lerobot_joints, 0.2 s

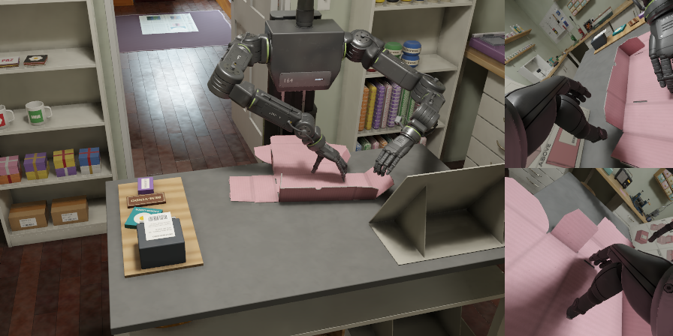R joints 93 25 -119 103 90 -27 -6, 443 26 31, 0 -2 -100, 14 99 -2, 81, tips 13 -10 103, 18 90 104, 3 90 105, -10 91 103, -23 86 87. L joints 58 46 -55 86 95 -56 -30, 588 160 121, 5 -24 -97, -54 81 -22, 62, tips 13 -2 105, 18 -76 106, 3 -77 105, -10 -77 102, -23 -77 91. Torso joints 747. Base. Camera 1923 -443 975, -85 12 -52, 13 99 1
{"right_j1.pos": 92.8, "right_j2.pos": 24.9, "right_j3.pos": -118.7, "right_j4.pos": 103.2, "right_j5.pos": 89.5, "right_j6.pos": -26.8, "right_j7.pos": -5.9, "right_grip.pos": 100, "right_thumb_x.pos": 12.5, "right_thumb_y.pos": -10.3, "right_thumb_z.pos": 103.3, "right_index_x.pos": 17.6, "right_index_y.pos": 89.5, "right_index_z.pos": 104.1, "right_middle_x.pos": 3.1, "right_middle_y.pos": 90.2, "right_middle_z.pos": 104.9, "right_ring_x.pos": -10.3, "right_ring_y.pos": 90.6, "right_ring_z.pos": 102.5, "right_little_x.pos": -23.1, "right_little_y.pos": 86.0, "right_little_z.pos": 86.8, "left_j1.pos": 58.2, "left_j2.pos": 46.3, "left_j3.pos": -55.3, "left_j4.pos": 86.3, "left_j5.pos": 95.4, "left_j6.pos": -55.6, "left_j7.pos": -30.2, "left_grip.pos": 76, "left_thumb_x.pos": 12.8, "left_thumb_y.pos": -2.3, "left_thumb_z.pos": 104.6, "left_index_x.pos": 17.7, "left_index_y.pos": -76.4, "left_index_z.pos": 105.5, "left_middle_x.pos": 3.1, "left_middle_y.pos": -76.5, "left_middle_z.pos": 105.0, "left_ring_x.pos": -10.4, "left_ring_y.pos": -77.2, "left_ring_z.pos": 102.2, "left_little_x.pos": -23.2, "left_little_y.pos": -77.1, "left_little_z.pos": 91.0, "t1.pos": 746.7, "forward.pos": 0.0, "left.pos": 0.0, "turn_left.pos": 0.0}

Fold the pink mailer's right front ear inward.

{"right_j1.pos": 93.4, "right_j2.pos": 34.4, "right_j3.pos": -120.7, "right_j4.pos": 108.6, "right_j5.pos": 90.7, "right_j6.pos": -25.9, "right_j7.pos": -12.0, "right_grip.pos": 100, "right_thumb_x.pos": 12.5, "right_thumb_y.pos": -10.5, "right_thumb_z.pos": 103.4, "right_index_x.pos": 18.3, "right_index_y.pos": 89.1, "right_index_z.pos": 104.1, "right_middle_x.pos": 3.6, "right_middle_y.pos": 90.5, "right_middle_z.pos": 104.8, "right_ring_x.pos": -10.3, "right_ring_y.pos": 90.5, "right_ring_z.pos": 102.6, "right_little_x.pos": -23.5, "right_little_y.pos": 87.8, "right_little_z.pos": 85.6, "left_j1.pos": 70.7, "left_j2.pos": 30.3, "left_j3.pos": -66.7, "left_j4.pos": 69.7, "left_j5.pos": 79.8, "left_j6.pos": -65.1, "left_j7.pos": -14.4, "left_grip.pos": 76, "left_thumb_x.pos": 12.9, "left_thumb_y.pos": -2.3, "left_thumb_z.pos": 104.6, "left_index_x.pos": 17.7, "left_index_y.pos": -76.5, "left_index_z.pos": 105.5, "left_middle_x.pos": 3.1, "left_middle_y.pos": -76.6, "left_middle_z.pos": 105.0, "left_ring_x.pos": -10.4, "left_ring_y.pos": -77.4, "left_ring_z.pos": 102.1, "left_little_x.pos": -23.3, "left_little_y.pos": -78.0, "left_little_z.pos": 91.0, "t1.pos": 746.1, "forward.pos": 0.0, "left.pos": 0.1, "turn_left.pos": 0.0}
